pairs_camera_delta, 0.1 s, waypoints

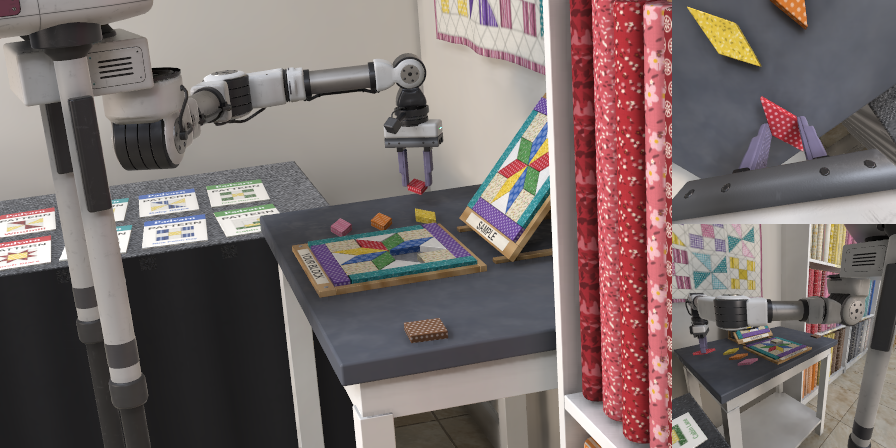R 166 -90 2281, 10 95 29, -95 0 32, 38. Base. Camera 619, -9 -96 -28

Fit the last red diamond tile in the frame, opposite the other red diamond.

position x=-9 y=-2 z=-69 rotation rx=-0.5 ry=+0.3 rz=+0.4 grip=-3 | base forward=+0 left=-1 turn_left=+0.0
